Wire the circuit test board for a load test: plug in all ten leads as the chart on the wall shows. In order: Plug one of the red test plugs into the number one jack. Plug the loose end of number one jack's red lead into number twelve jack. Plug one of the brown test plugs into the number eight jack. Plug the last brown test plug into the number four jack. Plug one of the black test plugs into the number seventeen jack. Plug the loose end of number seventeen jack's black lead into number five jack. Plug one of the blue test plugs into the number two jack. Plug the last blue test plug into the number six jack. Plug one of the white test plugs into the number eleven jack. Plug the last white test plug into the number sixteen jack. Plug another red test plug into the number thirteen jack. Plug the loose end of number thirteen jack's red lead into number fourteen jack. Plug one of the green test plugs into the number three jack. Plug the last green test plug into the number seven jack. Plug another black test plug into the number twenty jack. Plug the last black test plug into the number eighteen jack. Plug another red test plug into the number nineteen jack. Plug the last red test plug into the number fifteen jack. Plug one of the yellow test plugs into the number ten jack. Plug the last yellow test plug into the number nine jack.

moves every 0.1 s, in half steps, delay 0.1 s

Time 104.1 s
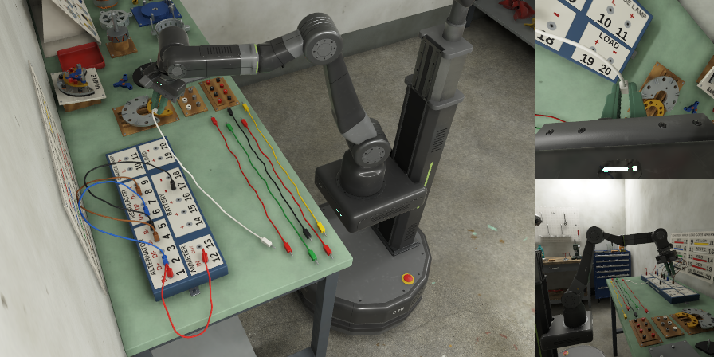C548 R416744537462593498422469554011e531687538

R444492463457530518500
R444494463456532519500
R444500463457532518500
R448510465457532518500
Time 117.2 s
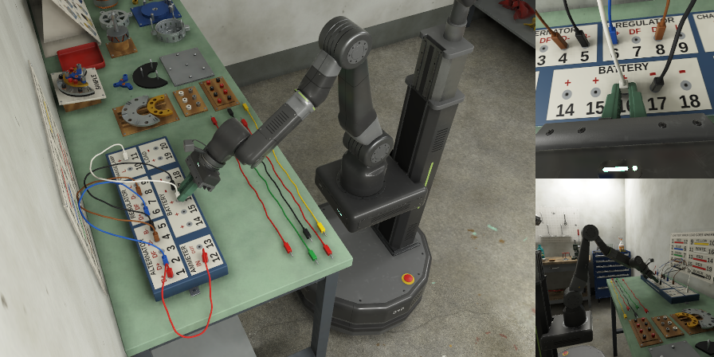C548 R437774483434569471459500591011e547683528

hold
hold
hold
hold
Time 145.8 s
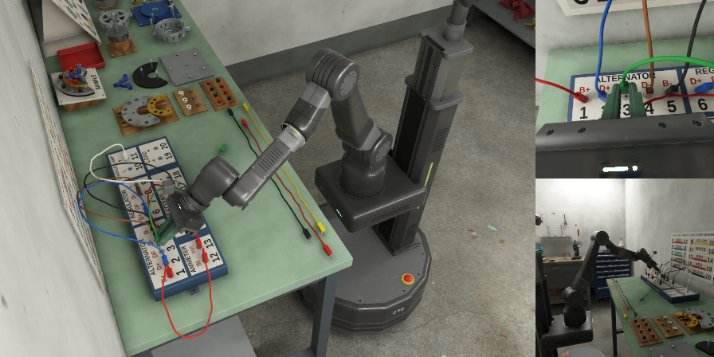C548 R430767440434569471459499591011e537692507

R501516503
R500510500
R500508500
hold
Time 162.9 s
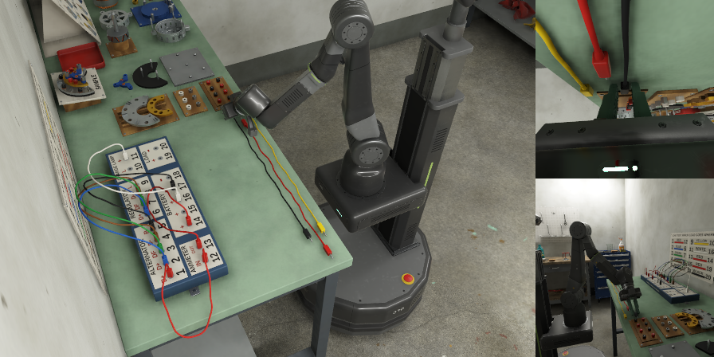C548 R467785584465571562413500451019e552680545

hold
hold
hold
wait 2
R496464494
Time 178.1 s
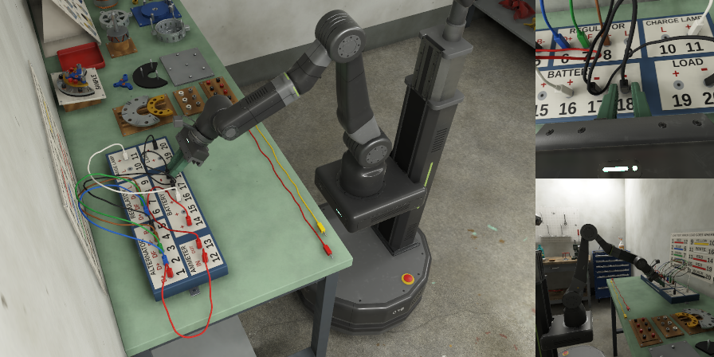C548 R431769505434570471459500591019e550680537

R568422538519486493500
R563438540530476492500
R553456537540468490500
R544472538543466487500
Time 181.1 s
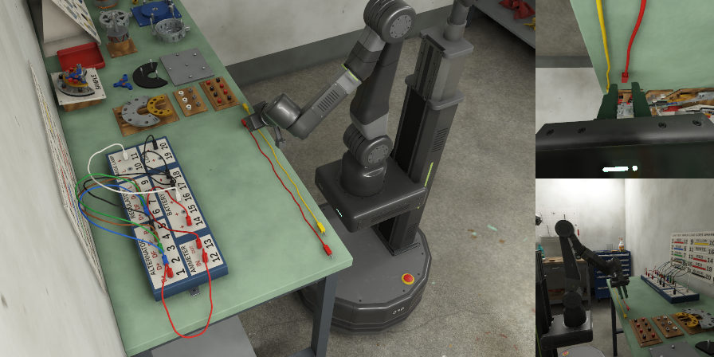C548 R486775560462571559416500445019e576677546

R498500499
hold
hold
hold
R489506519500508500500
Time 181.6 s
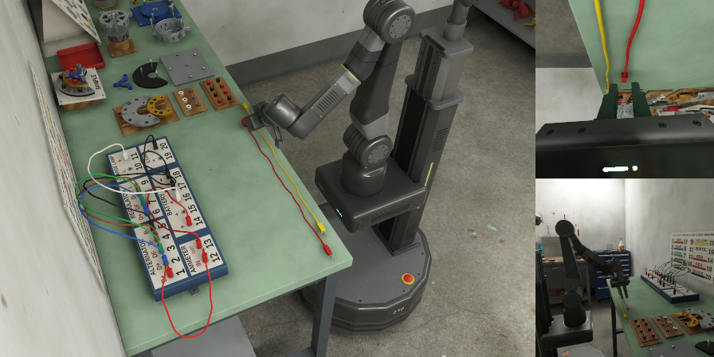C548 R485775560462571559416500445019e575677546

R477514540500518500500
R470524546500522500500
R475530541502522501500
R486530526502514501500
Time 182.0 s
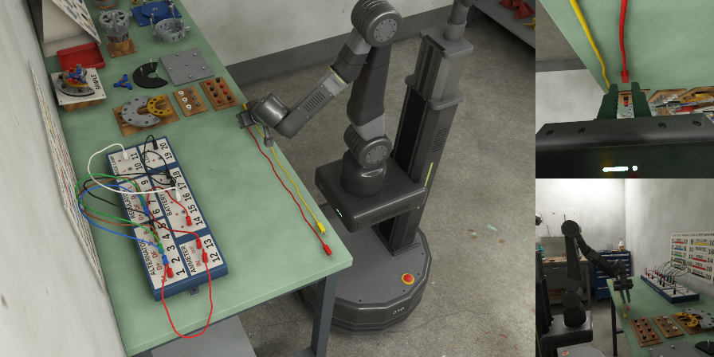C548 R480780569471571564409500459019e563678542

R492526512
R498518504
R502510501
hold
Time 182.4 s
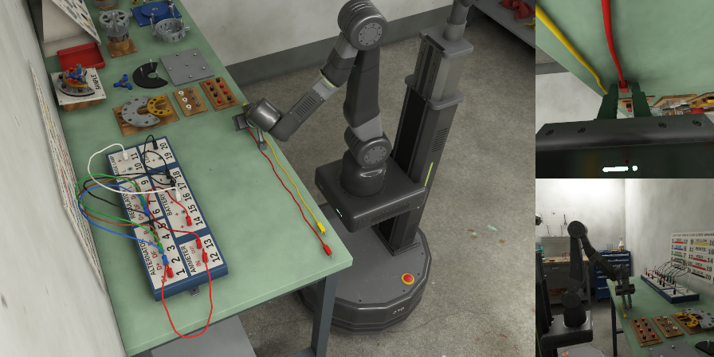C548 R479785571472571565408500460019e558679541

hold
R500500500500500500481
hold
hold
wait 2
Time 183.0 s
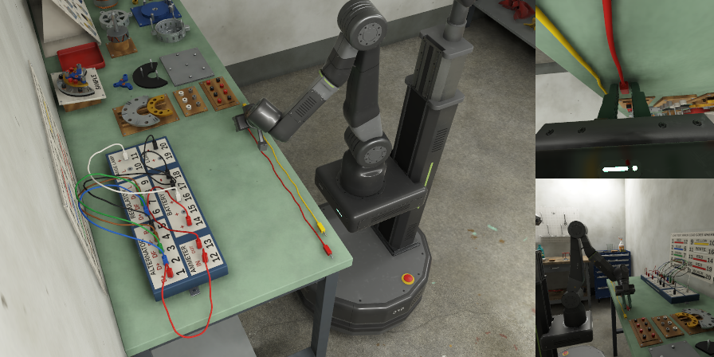C548 R479785571472570565408500460011e558679541

hold
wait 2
R497466497
R490430489496502500500
R473414472484512506500
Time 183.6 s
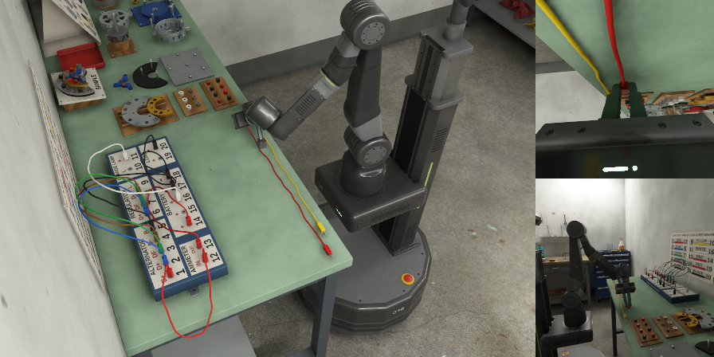C548 R478777569472571564408499461011e563678543

R453418459475520511500
R443432452466526513500
R445446453459530517500
R446452455457532518500
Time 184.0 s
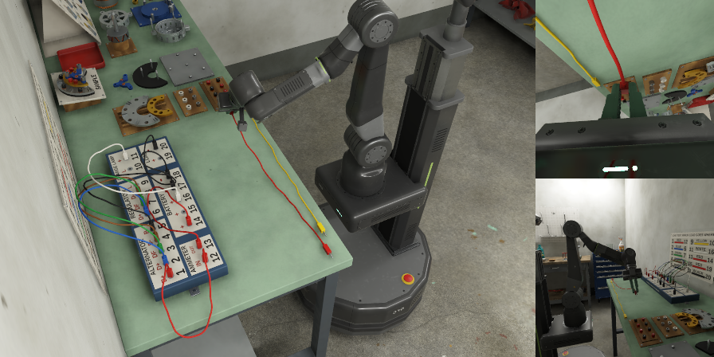C548 R467762560475583550403483481011e564678543

R445454457457532518500
R447456458457532518500
R448456459458532516500
R446458460458532516500
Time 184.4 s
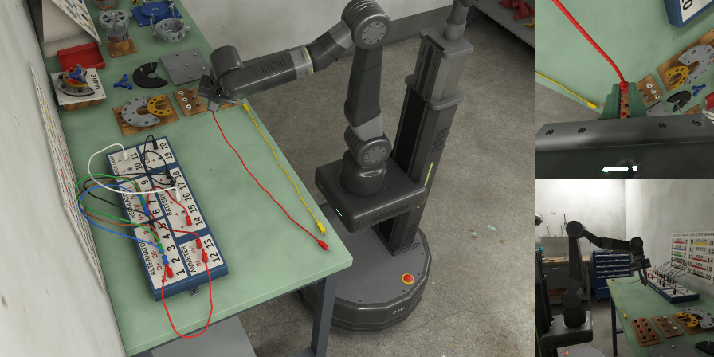C548 R455752550474593527406469514011e559678542

R444462459457532518500
R447468458457532518500
R447474458457530518500
R445482457457530518500
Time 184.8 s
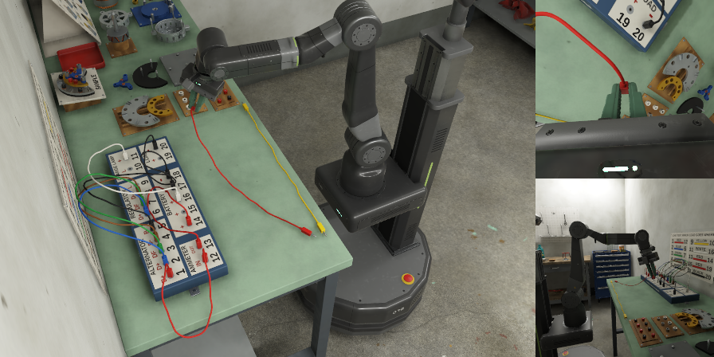C548 R442745541465594503417468546011e554679542

R447486458457532518500
R447492458457532518500
R448494459457532518500
R450500460457532518500
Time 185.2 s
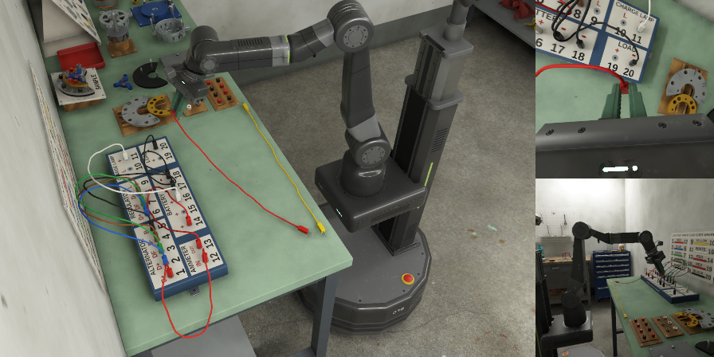C548 R430743532452586483436478574011e550680542

R451510462459532518500
R457540465459530517500
R465568471462526516500
R479586484475516511500
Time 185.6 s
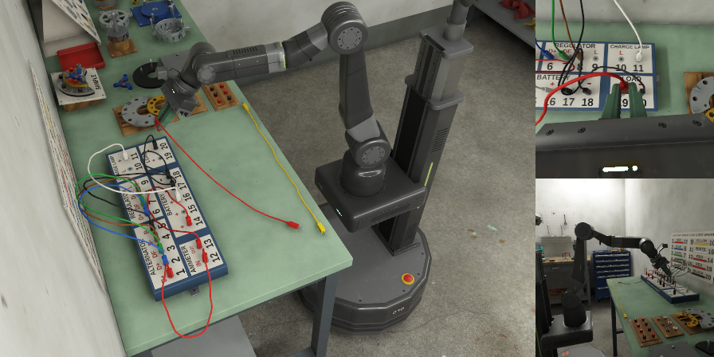C548 R420751524437572472457497590011e546681541

R494592495491508505500
R503574499
R504550500
R504526502
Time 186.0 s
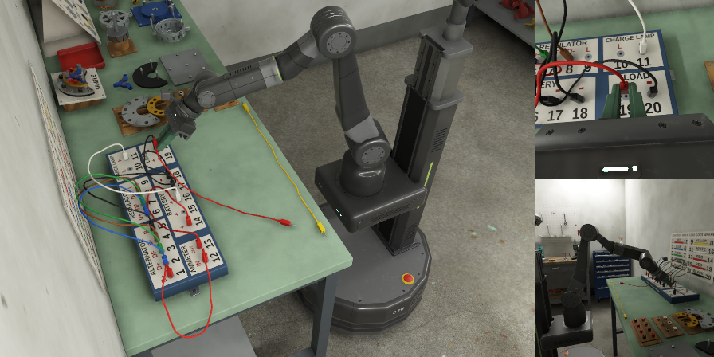C548 R419767523434570471460500592011e540683540

R502514501
R503508499
R503510499
R500508500501500498500
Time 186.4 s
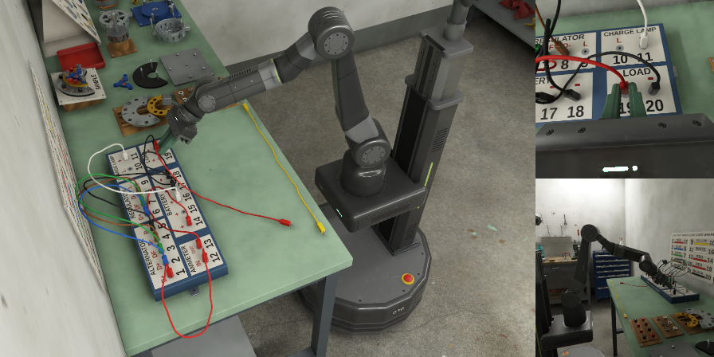C548 R419770523434570471460500592011e539684540

hold
hold
R500510500
R498518499
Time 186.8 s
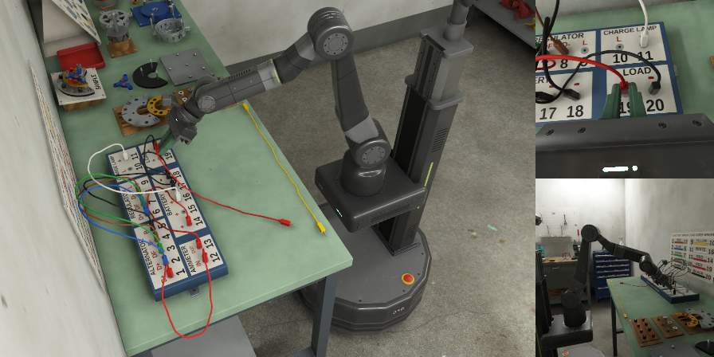C548 R419770523435570471460500592011e538684540

R498522499501500498500
R496520498
R496528498502500496500
R495532498
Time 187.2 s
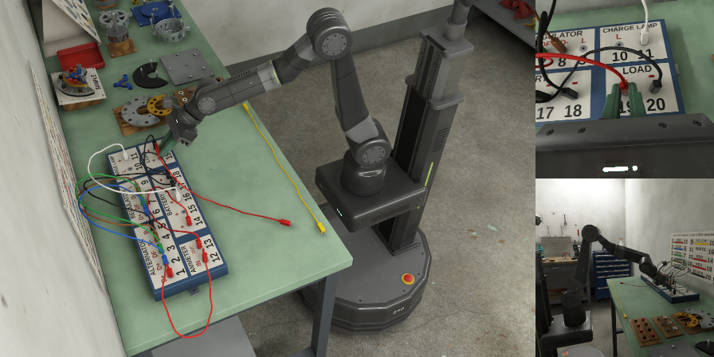C548 R419772523434570471460500592011e537684539

hold
R496524498
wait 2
R498512499501500498500
R500502500500500500510
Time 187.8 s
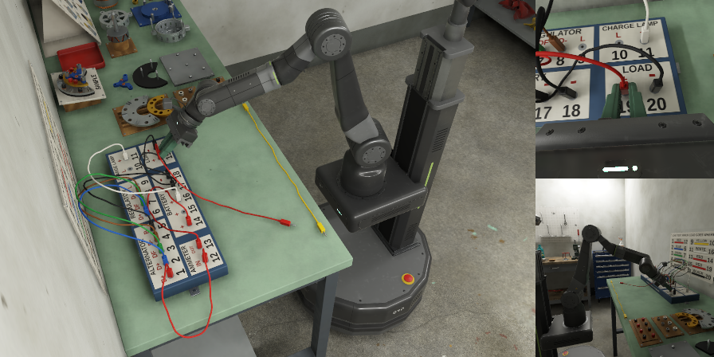C548 R419773523434570471460500592011e537684539

R500500500500500500508
hold
hold
R505494502
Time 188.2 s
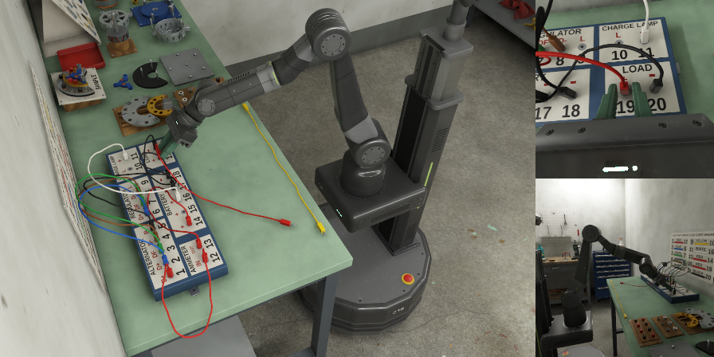C548 R418773523434570471460500592019e537684539

R524470509
R545446516
R565426516500500496500
R577422509502504486500
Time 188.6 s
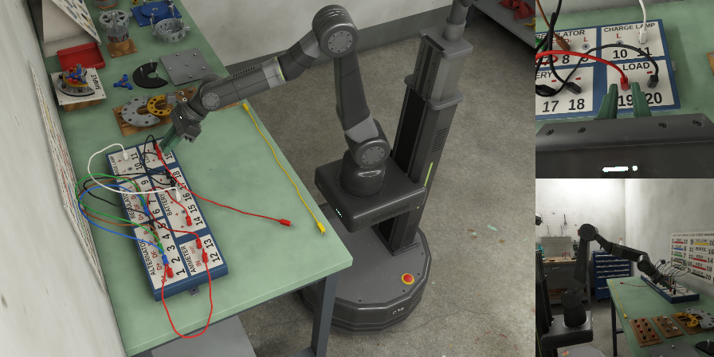C548 R425765526435570471460500592019e549680542

R585434488504508471500
R588452466505514456500
R581470449506518448500
R574484439507518446500
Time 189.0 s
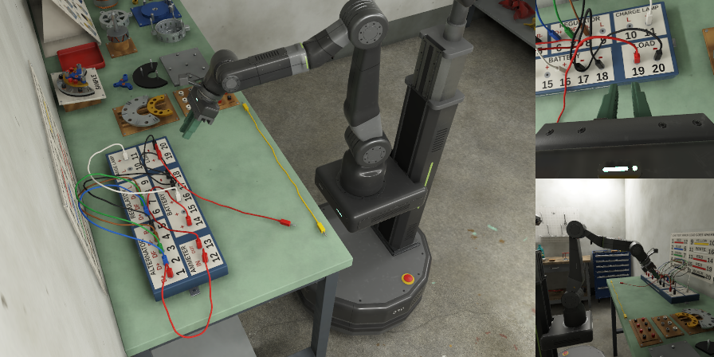C548 R443752521452585477468507594019e561678542

R573494432507516446500
R572496429505516445500
R570496429505518445500
R568498428505518445500
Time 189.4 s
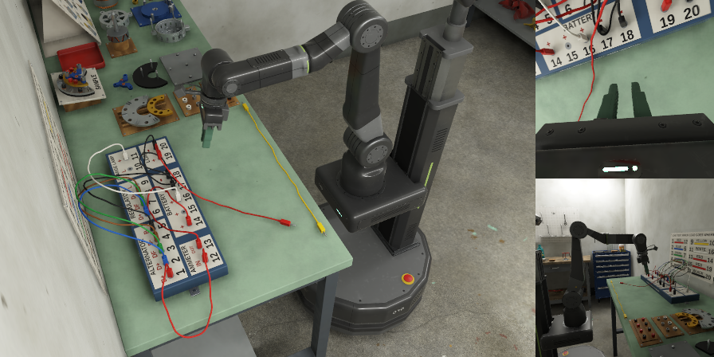C548 R459750507487598486485512598019e555680537

R568504428505516445500
R567510430505516445500
R566518431505516445500
R563528434505516445500
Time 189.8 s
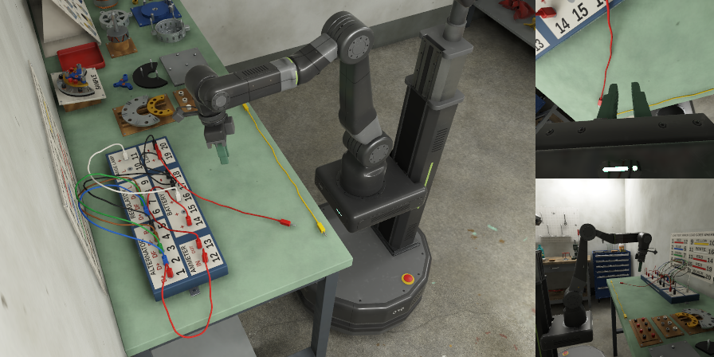C548 R473752492525596490502510599019e544683528

R560540435505518445500
R559550439504518449500
R555566446503512460500
R551576455502508472500
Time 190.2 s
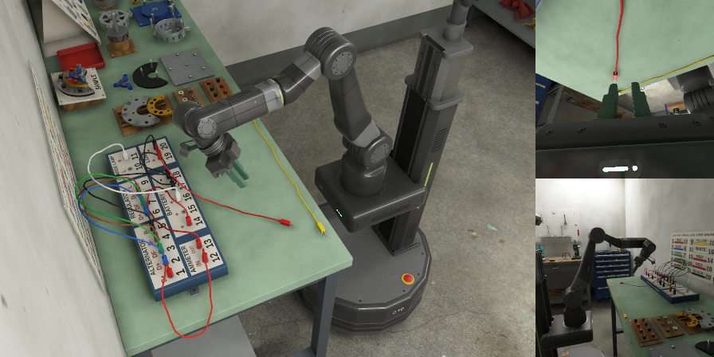C548 R486761478557581488517503598019e534689520

R540570470
R524554487500502496500
R510530498
hold
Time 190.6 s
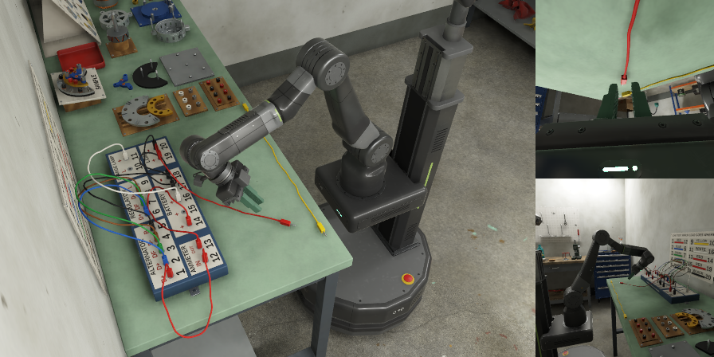C548 R493775473565575487520500598019e532691516

hold
R502498501
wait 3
R504498502
hold
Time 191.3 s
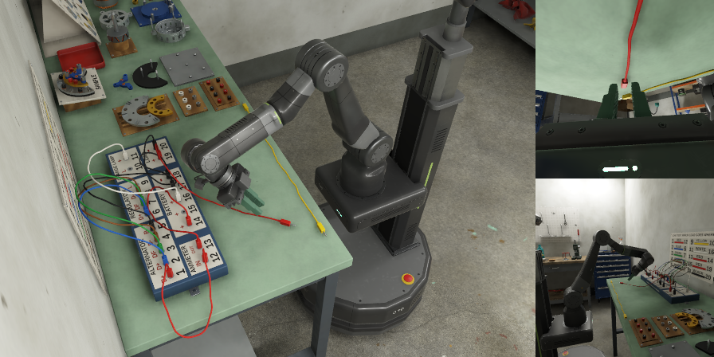C548 R493775473564575487520500598019e532691516

hold
hold
R529504494499508497500
R559510487498516495500
R571516484497522492500
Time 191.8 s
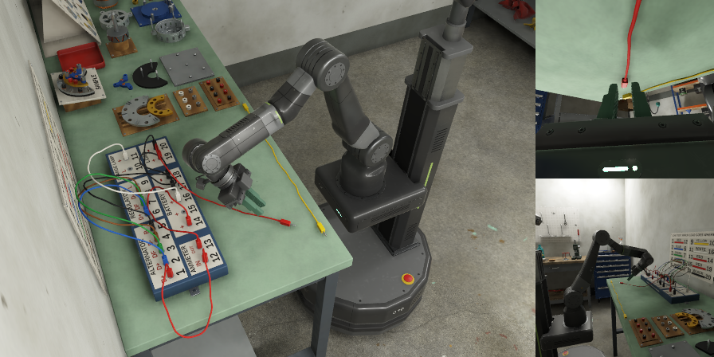C548 R498776472565574484524500597019e536689518

R567524482497524492500
R545530488498516495500
R522532495
R507524499
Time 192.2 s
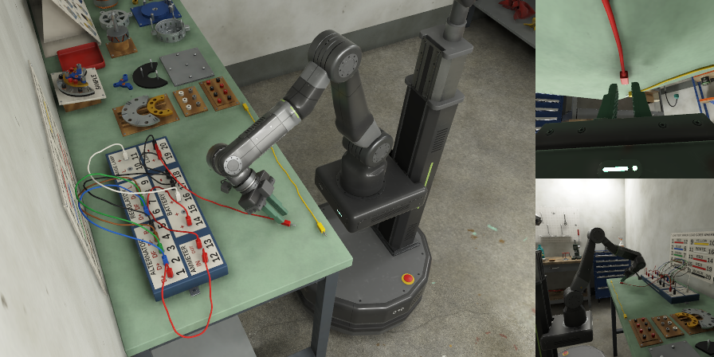C548 R509782468565571474537500593019e539687519

R502512501500500500500
hold
hold
R501498503500500500481
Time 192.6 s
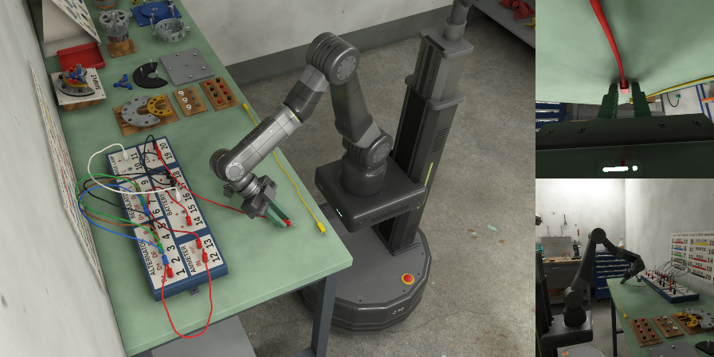C548 R510785468566571474537500593019e539687518

hold
hold
hold
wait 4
R497466503
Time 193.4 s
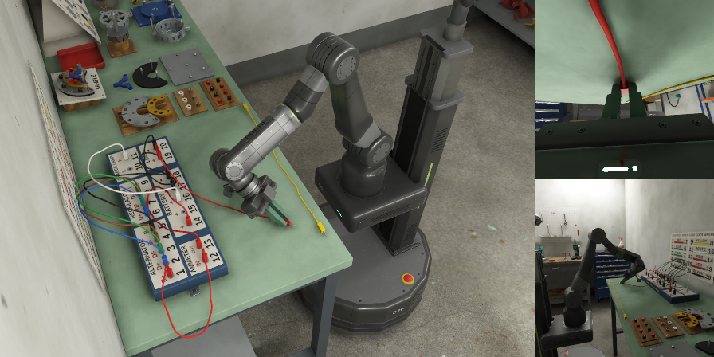C548 R510785468566571474537500593011e539687518

R488430503500498504500
R466412507499494517500
R446410508499488530500
R437420509499484541500
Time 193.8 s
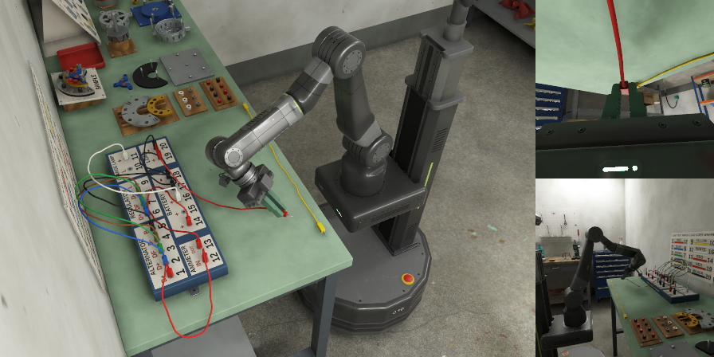C548 R504770469560576476534504594011e545684523

R437434509499482550500
R437440509498480552500
R437442509498480552500
R437446509500480553500
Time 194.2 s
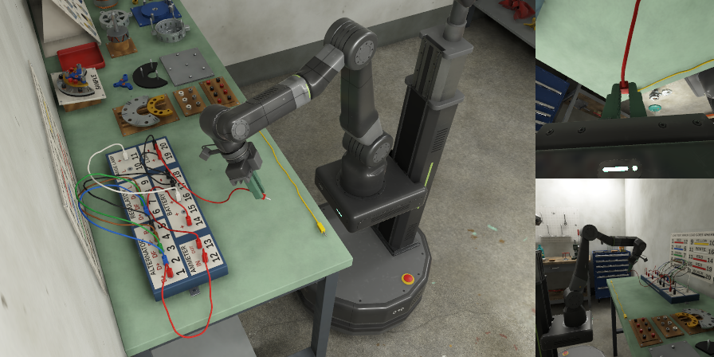C548 R490755471531593481517514598011e552681527

R436448510499480555500
R434456509497480554500
R433462511498480552500
R431472512500480553500
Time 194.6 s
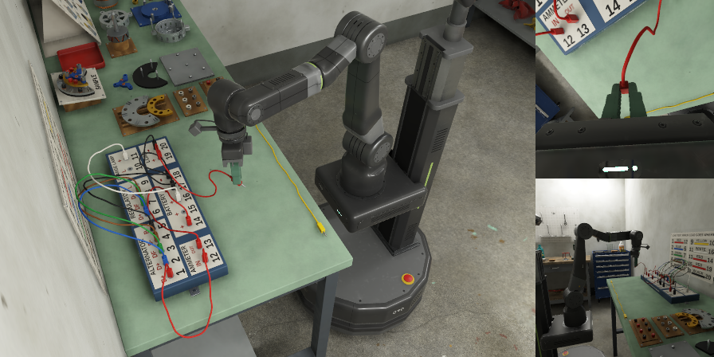C548 R475744473495598483495517598011e558680531

R431478512499482555500
R431486512497482554500
R430494514498480552500
R429506511500480553500
